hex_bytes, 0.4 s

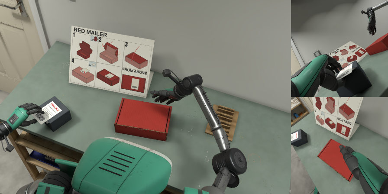R 74 1087 802, -53 69 -49, -12 51 85, 28, tips 55 104 74, 27 143 97, 4 150 107, -18 145 97, -40 123 85. L -455 1196 840, 56 62 55, -43 78 -45, 24, tips 15 -28 125, 21 -68 126, 4 -67 125, -12 -66 122, -28 -69 110. Base. Camera 1280, 2 78 63, 100 -3 0

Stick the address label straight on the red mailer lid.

800800800800800800B44800800800800800800800800800800800800800800800800800800800800800E4B8027B480180087C7FE80085D8018008638017FE864801800800800
